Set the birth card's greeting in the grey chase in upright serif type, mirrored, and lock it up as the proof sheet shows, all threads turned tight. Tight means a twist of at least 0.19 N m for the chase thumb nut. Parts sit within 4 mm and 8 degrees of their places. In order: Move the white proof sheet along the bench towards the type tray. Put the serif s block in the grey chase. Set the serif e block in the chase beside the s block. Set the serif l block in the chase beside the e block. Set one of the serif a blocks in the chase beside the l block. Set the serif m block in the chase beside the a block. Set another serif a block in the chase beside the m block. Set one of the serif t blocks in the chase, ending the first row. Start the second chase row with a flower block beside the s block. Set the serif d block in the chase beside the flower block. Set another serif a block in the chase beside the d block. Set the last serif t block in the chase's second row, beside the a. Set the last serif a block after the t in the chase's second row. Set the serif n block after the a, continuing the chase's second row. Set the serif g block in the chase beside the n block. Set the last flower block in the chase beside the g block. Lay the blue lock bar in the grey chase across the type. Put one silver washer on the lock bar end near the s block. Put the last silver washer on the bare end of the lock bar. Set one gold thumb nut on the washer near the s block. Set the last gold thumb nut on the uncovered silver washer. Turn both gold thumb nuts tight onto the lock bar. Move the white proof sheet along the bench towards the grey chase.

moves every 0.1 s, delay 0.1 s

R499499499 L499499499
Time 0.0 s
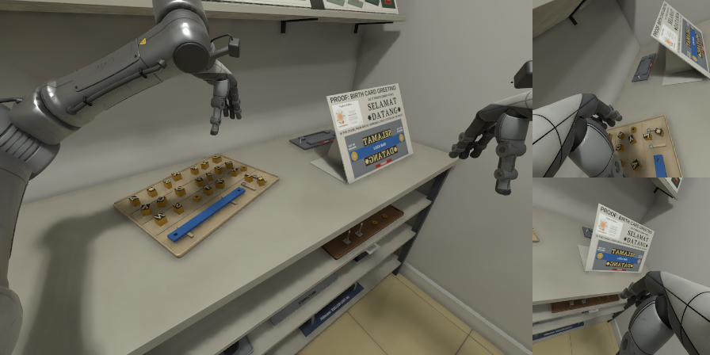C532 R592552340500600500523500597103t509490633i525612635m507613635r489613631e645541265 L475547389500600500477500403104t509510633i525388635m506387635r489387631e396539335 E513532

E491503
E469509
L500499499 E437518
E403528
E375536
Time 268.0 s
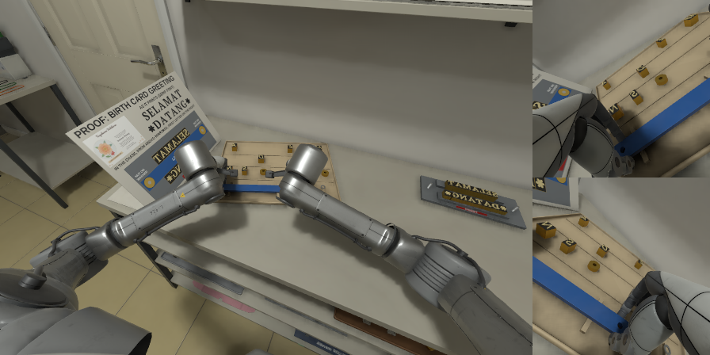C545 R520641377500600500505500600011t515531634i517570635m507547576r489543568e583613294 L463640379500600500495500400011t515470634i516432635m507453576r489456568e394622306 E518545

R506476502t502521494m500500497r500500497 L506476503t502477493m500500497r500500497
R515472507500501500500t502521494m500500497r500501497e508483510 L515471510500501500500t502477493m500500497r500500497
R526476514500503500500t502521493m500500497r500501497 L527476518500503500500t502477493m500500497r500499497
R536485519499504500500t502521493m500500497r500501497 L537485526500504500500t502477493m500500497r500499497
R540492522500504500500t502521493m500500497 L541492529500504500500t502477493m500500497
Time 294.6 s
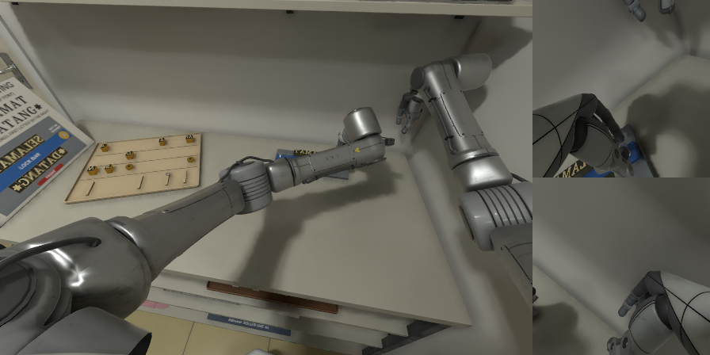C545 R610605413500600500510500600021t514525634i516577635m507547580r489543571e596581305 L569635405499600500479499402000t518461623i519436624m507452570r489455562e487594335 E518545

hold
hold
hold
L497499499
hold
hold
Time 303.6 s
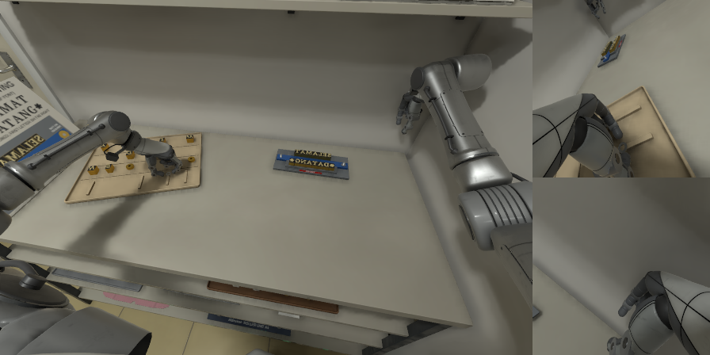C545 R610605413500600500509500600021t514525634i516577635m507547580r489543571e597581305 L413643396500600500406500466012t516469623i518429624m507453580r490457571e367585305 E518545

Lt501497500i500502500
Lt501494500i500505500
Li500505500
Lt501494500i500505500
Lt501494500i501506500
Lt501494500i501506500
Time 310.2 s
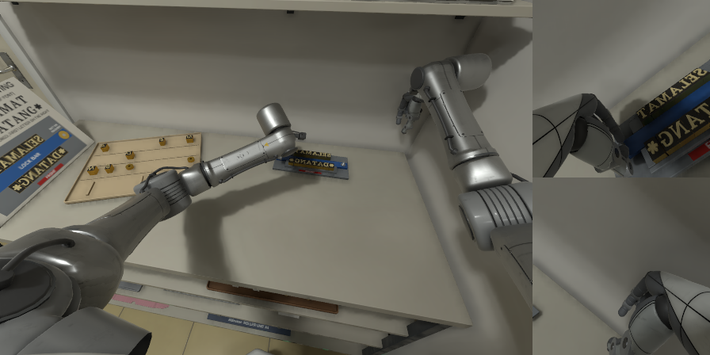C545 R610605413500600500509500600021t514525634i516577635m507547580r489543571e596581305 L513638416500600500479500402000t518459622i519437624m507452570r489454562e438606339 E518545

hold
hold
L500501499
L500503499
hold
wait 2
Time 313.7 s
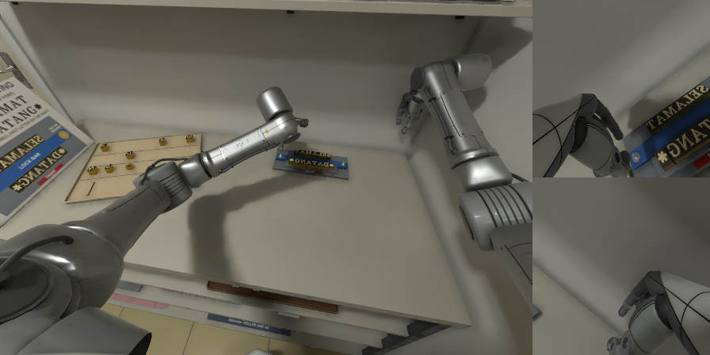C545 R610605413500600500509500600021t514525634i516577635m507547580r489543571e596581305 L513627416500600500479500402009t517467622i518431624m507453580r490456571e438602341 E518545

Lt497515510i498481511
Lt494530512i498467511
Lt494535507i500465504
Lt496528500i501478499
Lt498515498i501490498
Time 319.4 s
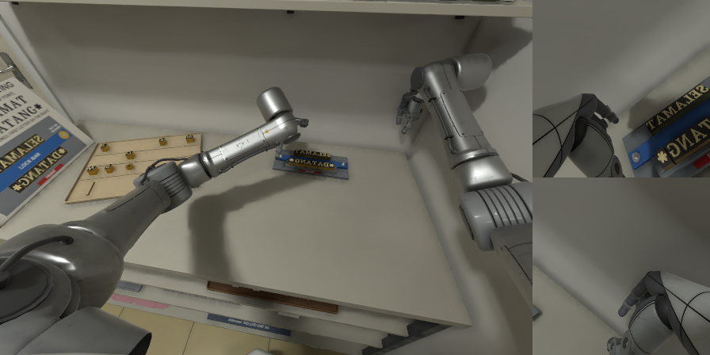C545 R610605413500600500509500600021t514525634i516577635m507547580r489543571e596581305 L513627416500600500479500402074t509510633i517388634m507453580r490456571e438602341 E518545

L479495499500503500500t502491501i500511501
L466498498500504500500t502490500i500512500e469499496
L456500498500505500500t501493500i499510500
L448501499500506500500i500510500
L446501499500506500500t501498499i500510500
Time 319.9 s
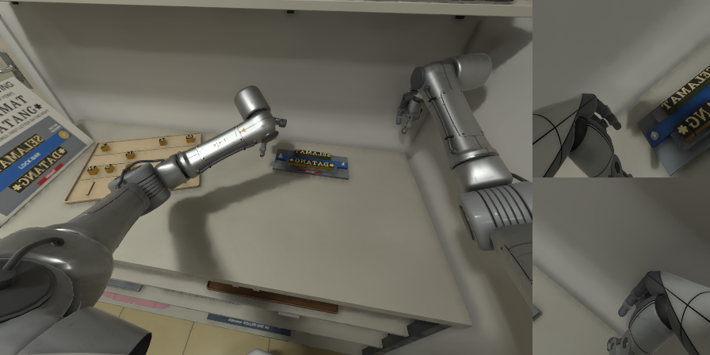C545 R610605413500600500509500600021t514525634i516577635m507547580r489543571e596581305 L497626416500600501473500404053t511498635i516404635m507453580r490456571e425602339 E518545

L445501498499506500500t501494500i500511500
L445502498499506500500t502491500i500511500
L446502499500506500500t502490500i500511500
L446501499500507500500t502490500i500505500
L446501498499507500500t502490500i500505500
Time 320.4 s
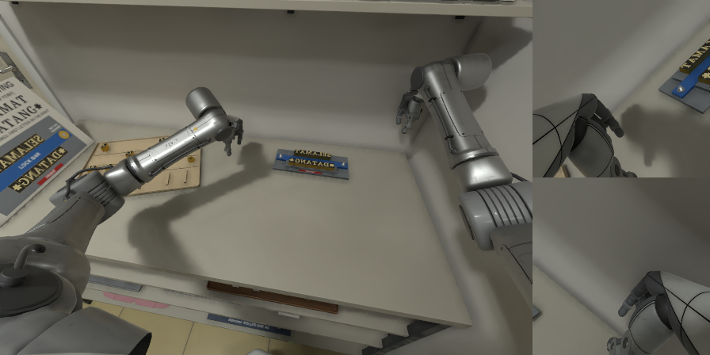C545 R610605413500600500509500600021t514525634i516577635m507547580r489543571e597581305 L468628416499600501462500408035t512488634i516421635m507453580r490456571e402600331 E518545

L445501498499506500500t502491500i500504500
L445501498500506500500t501492500e467484482
L447501498500506500500t500501500
L450502498500505500500t500497499i500506499m500500499r500500499
L456505499500505500500t500499500i499500500m500500501r500500501
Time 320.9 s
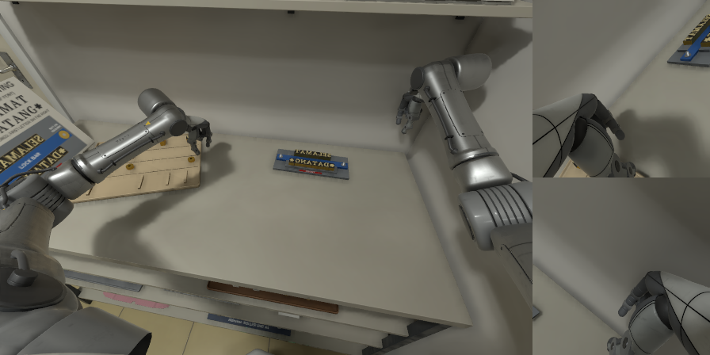C545 R610605413500600500509500600021t514525634i516577635m507547580r489543571e597581305 L440629415500600500451500413023t514479634i517425635m507453580r490456571e382593320 E518545

L470509499t501495500i500499500m500500501
L483513499500502500500
L494510498i500503500m500500499r500500499
Li499500500m499500500r499500500
Lt500499500i500501500
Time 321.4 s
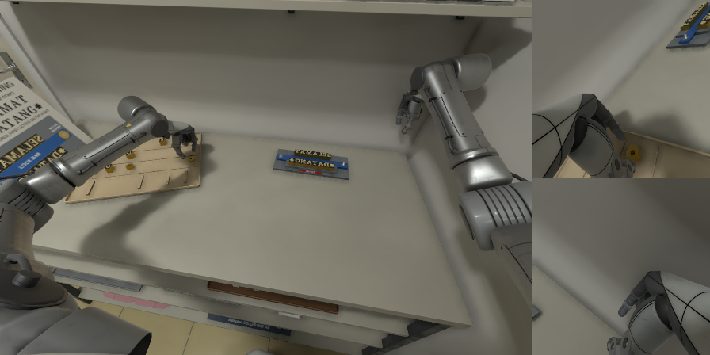C545 R610605413500600500509500600021t514525634i516577635m507547580r489543571e597581305 L428635415500600500447500415018t515474634i516427635m507453580r490456571e376591315 E518545

Li500498500m500500501
L501499499
L501501499r501500500
L501504499
L501508499
L501510498
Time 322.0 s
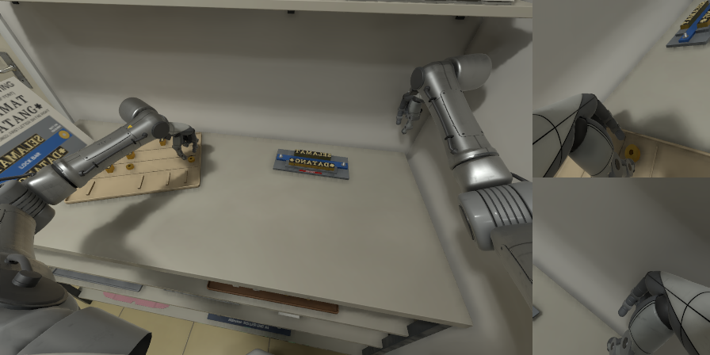C545 R610605413500600500509500600021t514525634i516577635m507547580r489543571e597581305 L428636415500600500447500415018t515473634i516425635m507453581r489456571e377592315 E518545

L501509498
L500508499
L500505499
L500503499
hold
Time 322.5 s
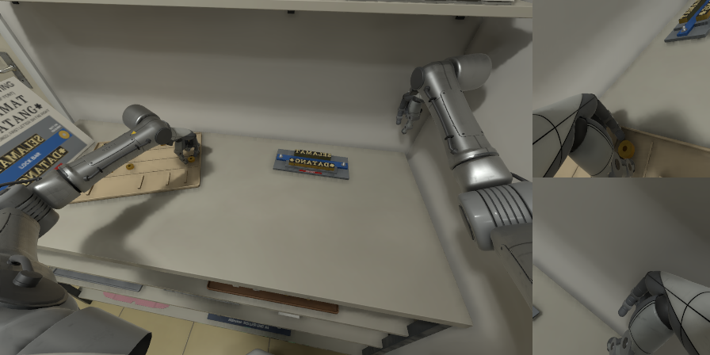C545 R610605413500600500509500600021t514525634i516577635m507547580r489543571e597581305 L428641415500600500447500415018t515473634i516425635m507453581r490456571e377594314 E518545

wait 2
Lt501497500i500503500
Lt501496500i500505500
Lt501496500
Lt501497500i500505500
Lt500497500i500505500
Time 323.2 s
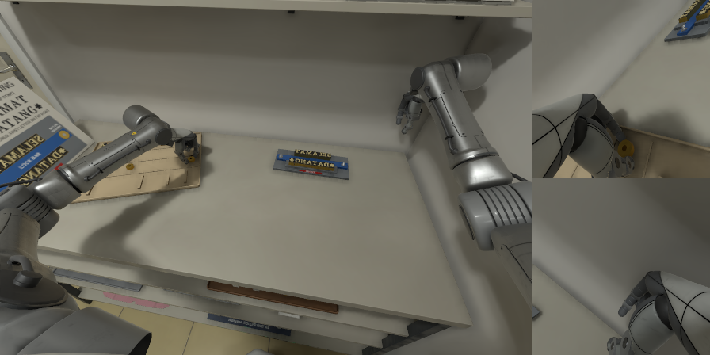C545 R610605413500600500509500600021t514525634i516577635m507547580r489543571e597581305 L428641415500600500447500415012t515470634i517429636m507453581r490456571e378594314 E518545

Lt500501500i500501500
Lt500495499i501506498m500500499r500500499
Lt501488497i502512496m500500496r500500497
Lt501483495i502516494
Lt501483495i502515495m500500496r500500497
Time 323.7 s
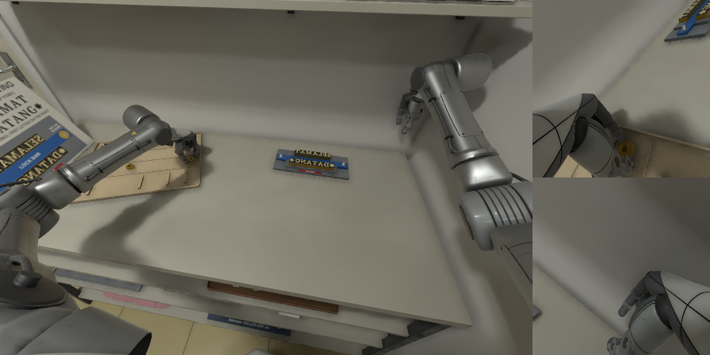C545 R610605413500600500509500600021t514525634i516577635m507547580r489543571e597581305 L428641415500600500447500415010t515469634i517432635m507453579r490456570e378594314 E518545

L501493498t501483495i502516495m500500497r500500497
L502483498t501484495m500500497r500500497
L510475498500499500500t501484495m500500497r500500497
L524474497500497500500t501484495m500500497r500500497
L540480496500495500500t501484496m500500497r500499497
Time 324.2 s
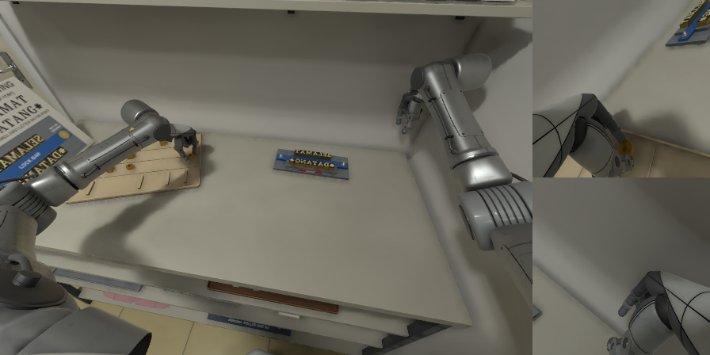C545 R610605413500600500509500600021t514525634i516577635m507547580r489543571e597581305 L430636415500600500448500415009t516468634i516433635m507452574r490456565e377592315 E518545

L554490495500494500500t501484496m500500497r500499497
L562496495500494500500t501484496m500500497
L564497495500494500500t501484495m500500497r499499498
L564497494500493500500t501484495m500499498
L564497493500493500500t501484495r500498499
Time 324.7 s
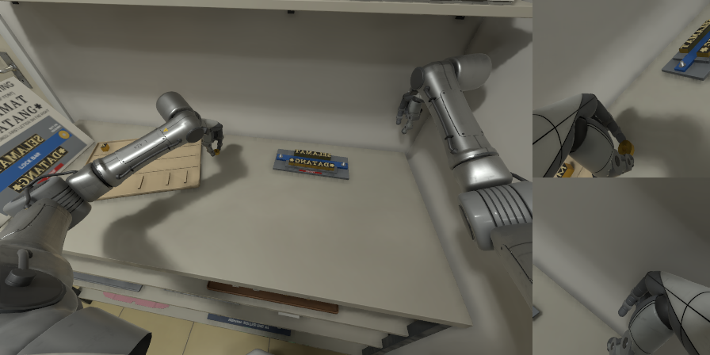C545 R610605413500600500510500600021t514525634i516577635m507547580r489543571e597581305 L457631413500600500457500410009t516468634i516433635m507452569r489455561e390598324 E518545

L564497494501494500500t501484495m500499499
L564497494501494500500t501484495
L564497494500493501500t501484495
L564497494500493501500t501484495
L564497494500494500500t501484495
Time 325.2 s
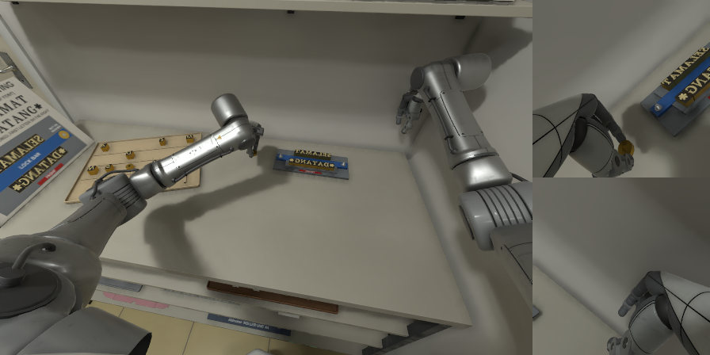C545 R610605413500600500510500600021t514525634i516577635m507547580r489543571e597581305 L491630411500600500469500405009t516467634i516432635m507451568r489453560e415605335 E518545

L563497494501494500500t501484495
L563497494501493500500t501484495e558496510
L564497494501493500500t501485495e559492508
L563498494501494500500t501485495
L563498494501494500500t501484495
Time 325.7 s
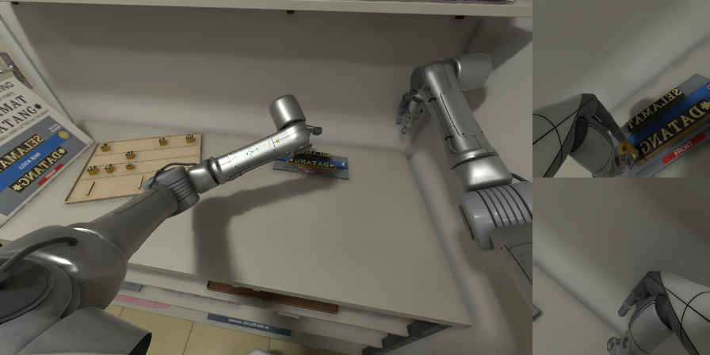C545 R610605413500600500510500600021t514525634i516577635m507547580r489543571e596581305 L524629408499600500481499402009t516467634i516432635m507451567r489453560e446604341 E518545

L562497494501493499500t501484496
L562497494501493499500t500484496
L557498494500494500500t500484496
L549500495501495500500t500484495e554476490
L536504496501496499500t500484495
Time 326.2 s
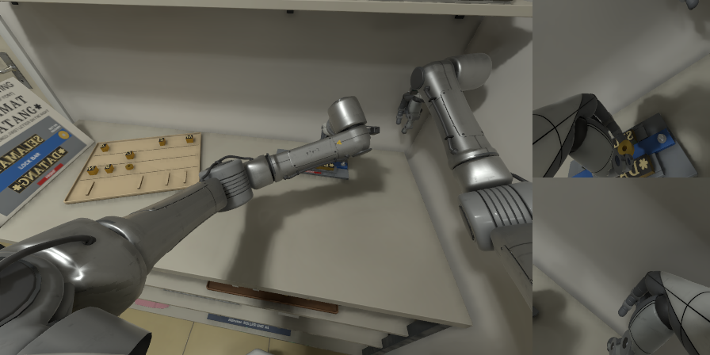C545 R610605413500600500510500600021t514525634i516577635m507547580r489543571e596581305 L557628405499600499493499400009t516467634i516432635m507451567r489453560e479596338 E518545

L520510498t500484495
L508512499501499499500t500484495
Lt500484495
Lt500484495
Lt500484495
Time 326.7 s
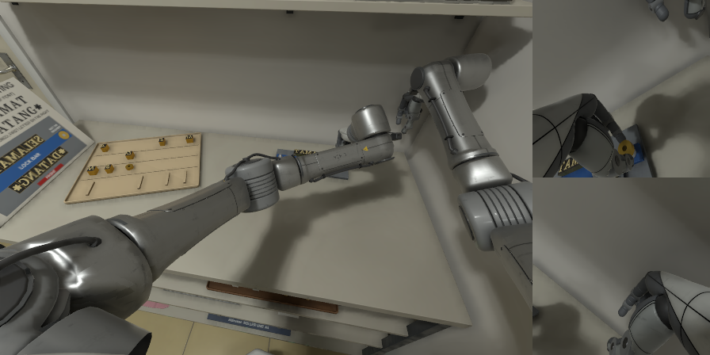C545 R610605413500600500510500600021t514525634i516577635m507547580r489543571e596581305 L569632405499600500497500400009t516467634i516432635m507451567r489453560e491592334 E518545

Lt500484495
Lt500484495
Lt500484495
L497500499t500484495
Lt500484495
Lt500484495
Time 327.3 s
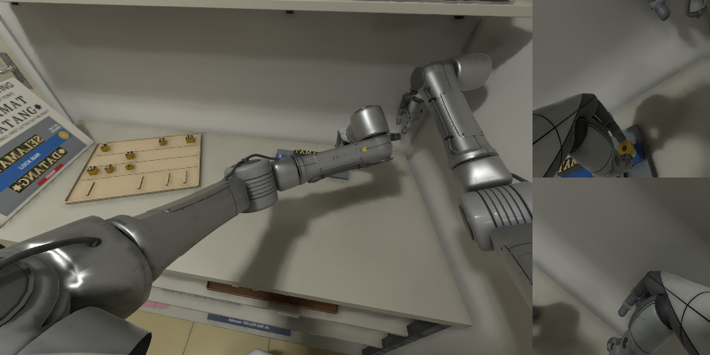C545 R610605413500600500509500600021t514525634i516577635m507547580r489543571e596581305 L568633405500600500497500400009t516467634i516432635m507451567r489453560e490592334 E518545

Lt500484495
Lt500484495
Lt500484495
L498500500t500484495
L498502501t500484495
L499503501t500484495
L499504500t500484495
L499504499t500484495
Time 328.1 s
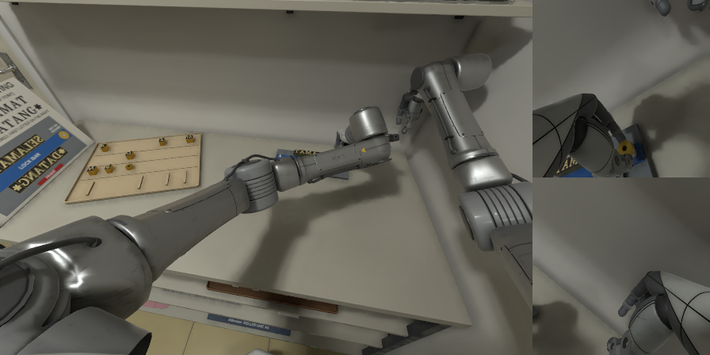C545 R610605413500600500510500600021t514525634i516577635m507547580r489543571e596581305 L568634405500600500497500400009t516467634i516432635m507451567r489453560e490592334 E518545

L498504498t500484495
Lt500484495
Lt500484495
Lt499484495
Lt499484495
L498499499500502500500t499484495
L499499499500514500500t499484495
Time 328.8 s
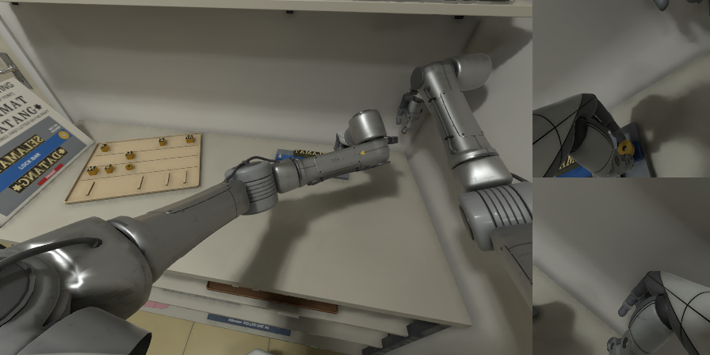C545 R610605413500600500509500600021t514525634i516577635m507547580r489543571e596581305 L568636405500600500497500400009t516467634i516432635m507451567r489453560e490593334 E518545

L499499499500528500500t499484495
L498499500500535499500t499484495
L498499500499536499500t499484495
L499499499499536500500t499484495e480492513
L499499499500533499500t499484495
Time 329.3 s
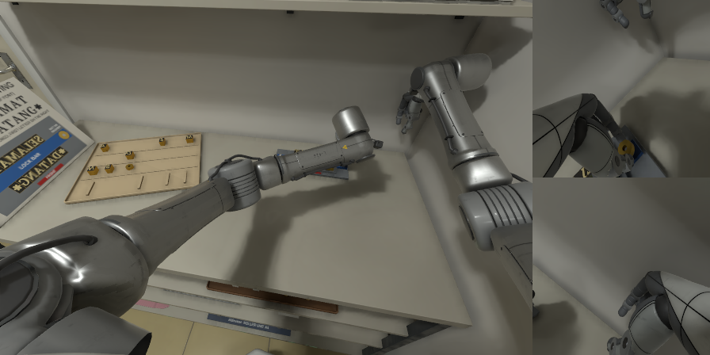C545 R610605413500600500509500600021t514525634i516577635m507547580r489543571e596581305 L569636405499600500452500412009t516467634i516432635m507451567r489453560e480595338 E518545

L499498499500521499500t499484495
Lt499484495
Lt499484495
Lt499484495
Lt499484495
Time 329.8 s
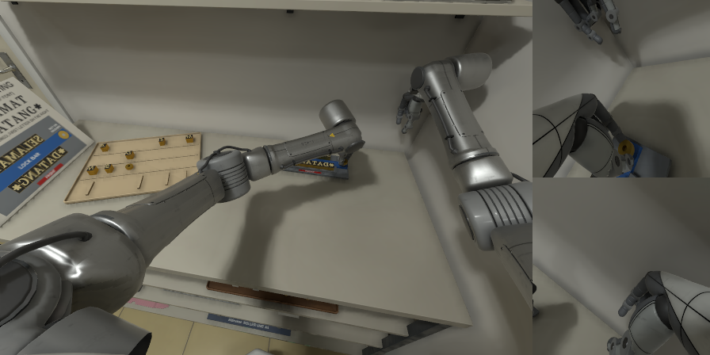C545 R610605413500600500509500600021t514525634i516577635m507547580r489543571e596581305 L568636405500600500427500431009t516467634i516432635m507451567r489453560e475593341 E518545

Lt499484495
Lt499484495
Lt499484495
Lt499484495
Lt499484495
Lt499484495
Lt499484495
Lt499492498i501508498
Lt500499500i500501500
Lt500501500i500499500
hold
Lt500501500i500499500
hold
Lt499504500i500496500
hold
Lm500500502r500501502
Lt500501500i500498500m500501506r500502505
Lr500503507
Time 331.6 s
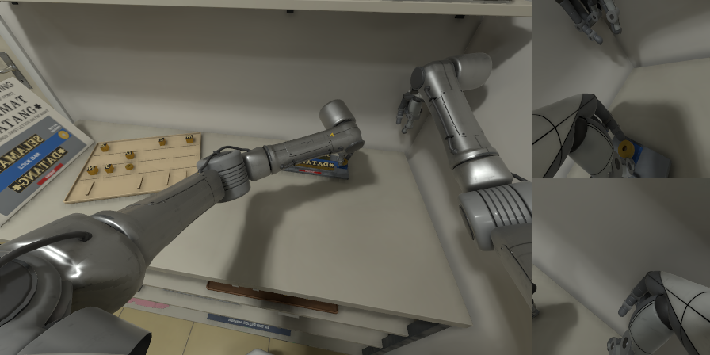C545 R610605413500600500509500600021t514525634i516577635m507547580r489543571e596581305 L569636405500600500427500431018t515473634i516427636m507451568r489453561e475592341 E518545

Lm499500506r500502507
Lm500500503r500501505
Lm500500502r500500503
Lm500500502r500500502
Lm500500502
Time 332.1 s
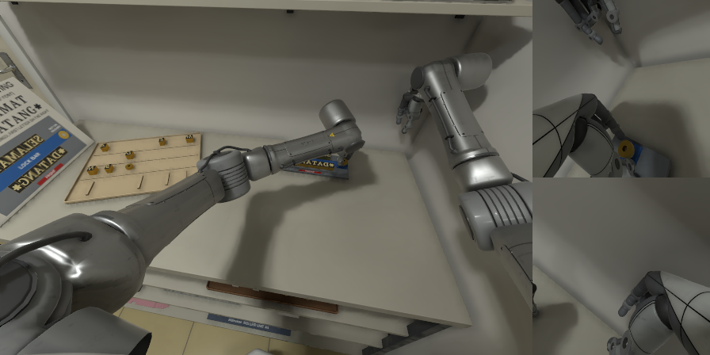C545 R610605413500600500509500600021t514525634i516577635m507547580r489543571e596581305 L569636405500600500427500431019t515474634i516425636m507452576r489456570e475592341 E518545

L499493499m500500502
L498482498m500500502
L488476498m500500502
L469478499500498500500
L451486500499497500500m500500502
L438494500499496500500
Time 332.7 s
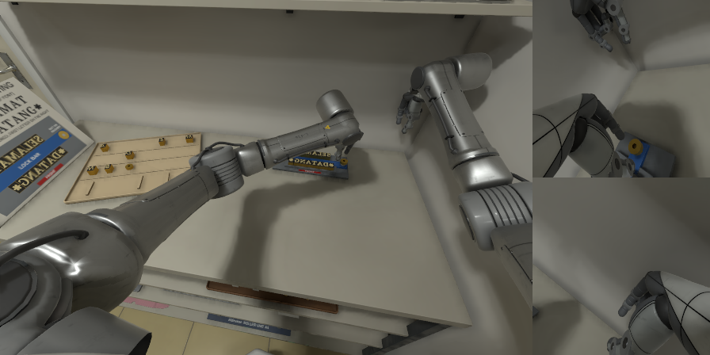C545 R610605413500600500509500600021t514525634i516577635m507547580r489543571e596581305 L563628405500600501428500430018t515473634i516425636m507452579r489456571e468592344 E518545

L432500499499496500500e442512501
L431501499499496501500e441509498
L431501499499496501500e443507495
L431502499499496501500
L431501499499496501500
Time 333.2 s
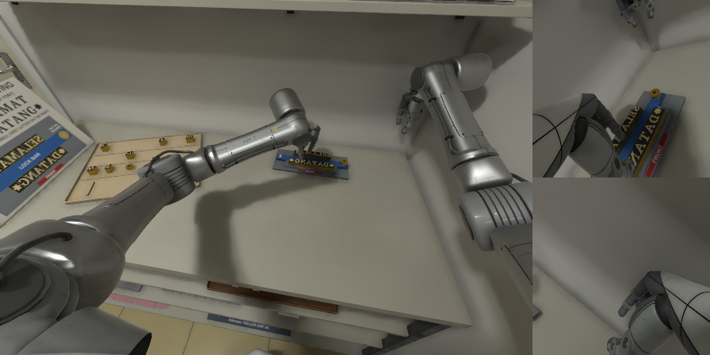C545 R610605413500600500509500600021t514525634i516577635m507547580r489543571e596581305 L530627405500600501434501425018t515473634i516425636m507452580r489456571e438598343 E518545

L431501499499496500500
L431501499499495500500
L431501499499495501500
L432501499499496501500
L432501499499496501500
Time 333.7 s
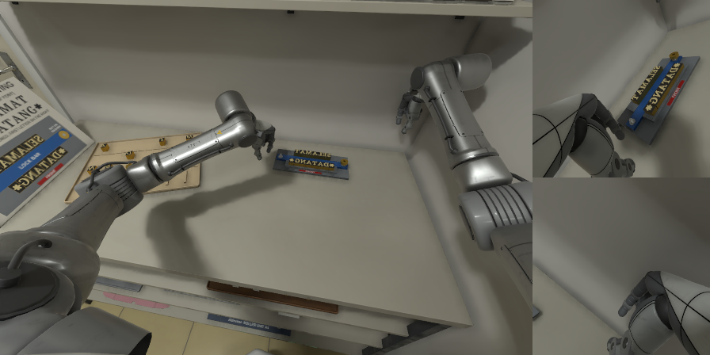C545 R610605413500600500509500600021t514525634i516577635m507547580r489543571e597581305 L494627405500600501440501420018t515473634i516425636m507452580r489456571e408600335 E518545

L432501499499496500500
L432500499500495500500
L433500499500495501500
L433500499499496501500
L433500499499496500500e465479474
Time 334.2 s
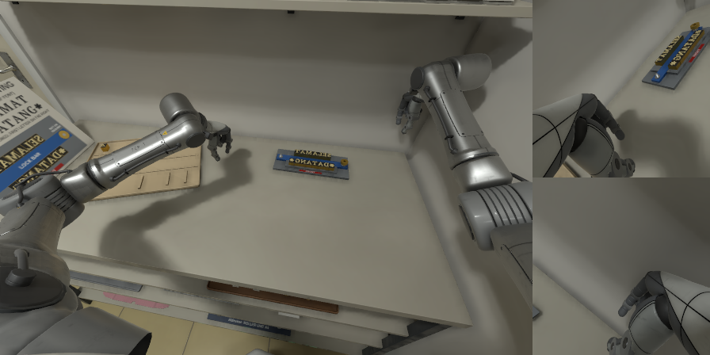C545 R610605413500600500509500600021t514525634i516577635m507547580r489543571e597581305 L458628405500600500447500415018t515473634i516425636m507452580r489456571e384594321 E518545

L433500499500495500500
L433500498500495501500
L434500498500496501500
L434500499500496500500
L434500499500496500500
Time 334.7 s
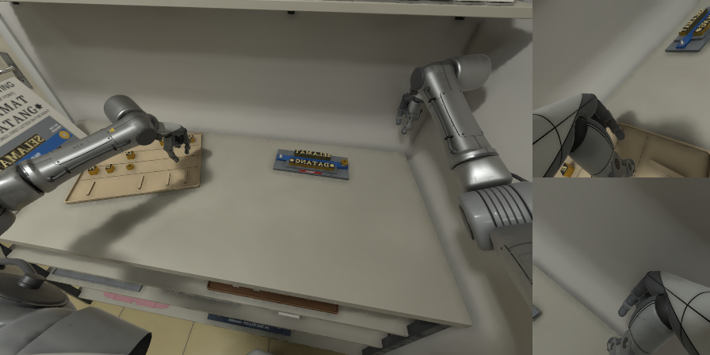C545 R610605413500600500509500600021t514525634i516577635m507547580r489543571e597581305 L422629405500600500453500412018t515473634i516425636m507452580r489456571e367583306 E518545

L434500498500495501500
L434500498500495501500
L438501498500496501500
L445501499500496500500
L458505499
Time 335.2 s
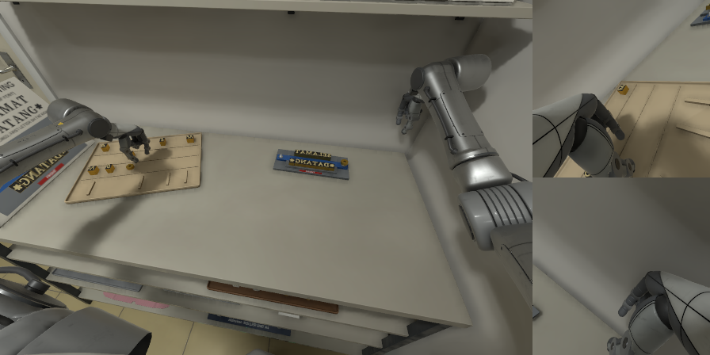C545 R610605413500600500509500600021t514525634i516577635m507547580r489543571e597581305 L387630405500600500460500408018t515473634i516425636m507452580r489456571e359574296 E518545

L475511499500498501500
L489512498
L497506498
hold
hold
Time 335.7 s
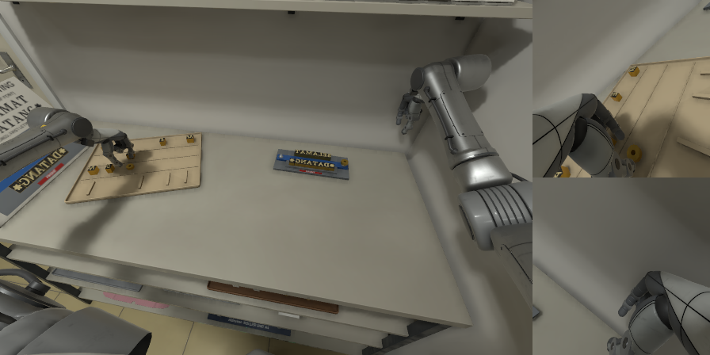C545 R610605413500600500509500600021t514525634i516577635m507547580r489543571e597581305 L374634405500600500463500407018t515473634i516425636m507452580r489456571e358575295 E518545

hold
hold
hold
L502498499
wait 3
L501502498
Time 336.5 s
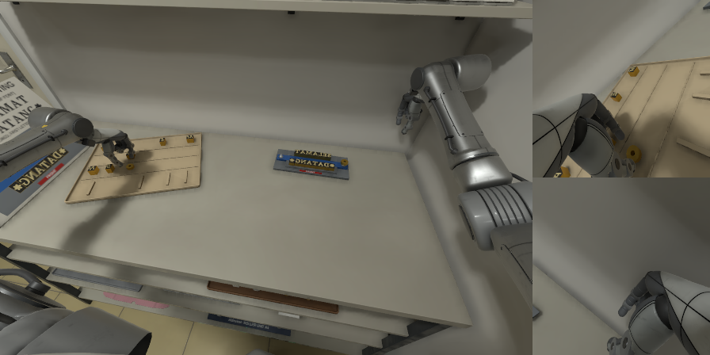C545 R610605413500600500509500600021t514525634i516577635m507547580r489543571e597581305 L375634405500600500463500407018t515473634i516425636m507452580r489456571e358575295 E518545

L501506498
L501509499
L501510499
L501509499
L501507499
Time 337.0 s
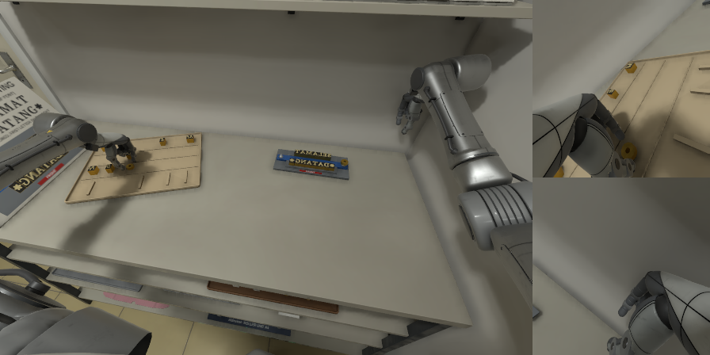C545 R610605413500600500509500600021t514525634i516577635m507547580r489543571e597581305 L375639405500600500463500407018t515473634i516425636m507452580r489456571e359578295 E518545

L501505499
L500503498
hold
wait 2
Rt500499500i500499500 Lt501496500i500504500
Rt500504499i501494499m500500499r500500499 Lt501495500i500506500
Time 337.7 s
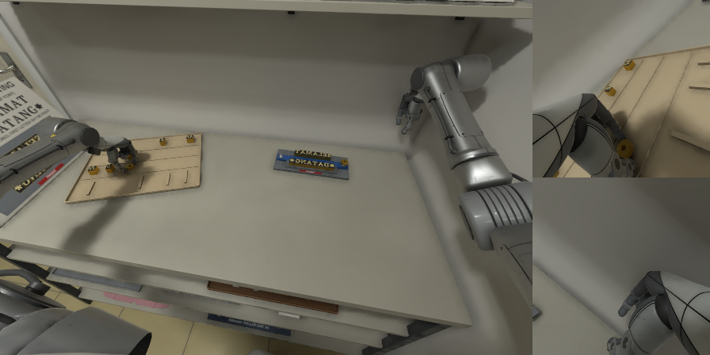C545 R610605413500600500509500600021t514525634i516577635m507547580r489543571e597581305 L375641405500600500463500407018t515473634i516425636m507452580r489456571e360580295 E518545

Rt500501500i500498500m499500500r500501500 Lt501495500i500506500
Rt500502500i500497500r500501500 Lt500496500i500506500
Rt500507499i500493499m500500498r500500498 Lt500499500i500502500
Rt500499500i499500500m500501500r500499500 Lt500495499i501507498m500501499
Rt500499500i500502500 Lt501488497i502513496m500500496r500500497
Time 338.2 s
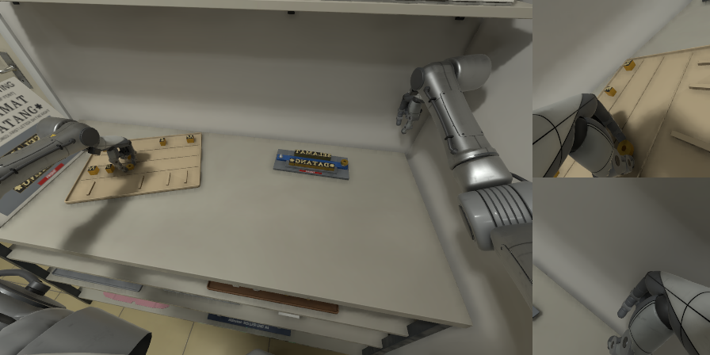C545 R610605413500600500509500600015t515528634i517572635m507547580r489544571e597581305 L375641405500600500463500407011t515469635i516430636m507452580r489456571e360579295 E518545

Lt502483495i503518494
R496501497t500499501i500502500m500500501 L501492499t501483495i502516495m500500496r500500497
R488504495 L502481499t502482494i503517494m500500497r500500497
R477509493500499500500 L512474500500498500500t502482495m500500497r500500497
R468515492500498500500 L529475501500496500500t502483495m500500497r500500497
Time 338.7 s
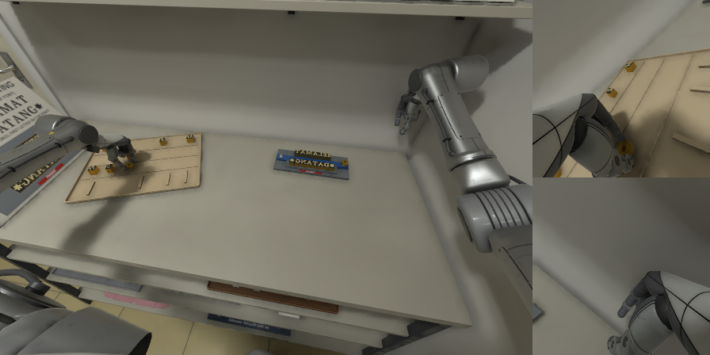C545 R608606413500600500509500600018t515527634i517574635m507547580r489543571e597583305 L375638405500600500463500407009t516468634i517433635m507453575r489456567e359578295 E518545

R461520491500498500500 L547482502500494500500t501483495m500500497r500499497
R457523490500498500500 L560490504500492500500t502482495m500500497r500499497
R455524490500498501500 L567496504500490500500t502482495m500500497r500499497
R455523490500498501500 L569497505501490500500t502482495m500500497
R458523490499498500500e487518495 L569497504501491499500t502482495m500499498r500499498
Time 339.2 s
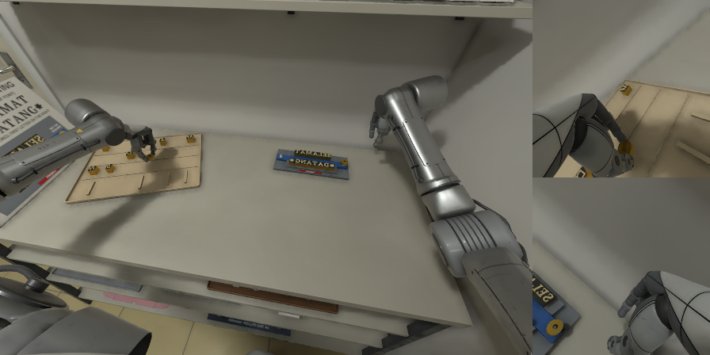C545 R587616409500600501506499600018t515527634i517575635m507547580r489543571e590598301 L400631407499600499475499403009t516468634i518433635m507452570r489455562e362580300 E518545

R463523491499498500500e494513495 L568497504500491499500t502482495m500499498
R473522493e495510496 L568497504500490500500t502482495r499498499
R485520495500499501500e497507496 L569497505501490500500t502482495
R494515497e501503498 L569497505501491500500t502482495
L568497504500491500500t502482494
